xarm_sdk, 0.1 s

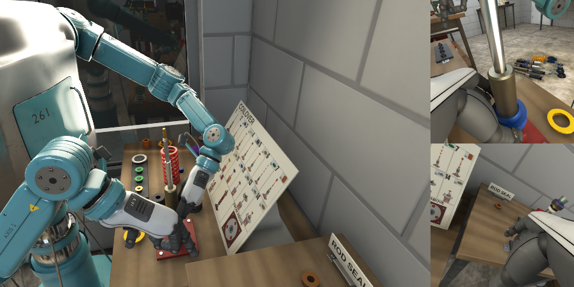R 439 -220 920, 0 14 -99, 100 -4 0, 72, tips 15 -12 123, 16 105 124, 6 44 74. L 404 -19 803, -53 -7 -85, -12 99 0, 34, tips 16 -13 125, 15 -80 125, 7 -44 68. Base. Camera 573 -535 1329, -10 85 -51, 99 12 0
right.set_servo_cartesian([439.0, -220.3, 920.2, -179.9, -7.8, 87.4])
right.set_gripper_position(638)
right.move_thumb(15.1, -12.3, 123.0)
right.move_index(15.6, 105.5, 123.8)
right.move_middle(6.1, 44.0, 74.0)
left.set_servo_cartesian([403.8, -18.5, 802.7, -179.9, -32.2, -173.0])
left.set_gripper_position(303)
left.move_thumb(15.8, -12.7, 124.5)
left.move_index(15.0, -80.1, 125.3)
left.move_middle(6.6, -43.6, 67.7)
base.move(0.0, 0.0, 0.0)

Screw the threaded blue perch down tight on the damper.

right.set_servo_cartesian([439.1, -220.3, 920.1, -179.9, -7.9, 87.4])
right.set_gripper_position(634)
right.move_thumb(15.0, -12.0, 123.1)
right.move_index(15.8, 105.6, 124.2)
right.move_middle(6.1, 44.0, 73.8)
left.set_servo_cartesian([403.9, -19.0, 802.7, -179.9, -32.2, -189.5])
left.set_gripper_position(174)
left.move_thumb(16.8, -30.7, 121.5)
left.move_index(17.0, -61.1, 122.3)
left.move_middle(6.6, -43.6, 66.6)
base.move(-0.1, 0.0, 0.0)
